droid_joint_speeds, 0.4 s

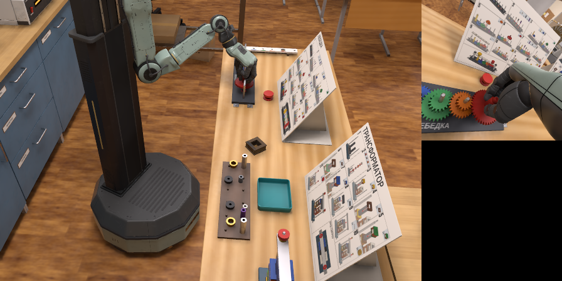R joints -50 -4 125 -28 -95 41, 406 265 81, 0 0 -100, 100 0 0, 6, tips 18 42 148, 31 66 150, 8 68 150, -14 52 68. Torso joints 681. Base. Camera 983 -1142 1053, -35 66 -66, 88 48 2

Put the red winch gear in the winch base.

[0.00, 0.00, -0.02, 0.00, 0.01, 0.01, 0.96, -0.008, -0.033, 0.010, 0.004, 0.018, 0.006, 0.002, 0.017, 0.009, 0.000, 0.000, 0.000, 0.000, 0.000, 0.000, 0.000]
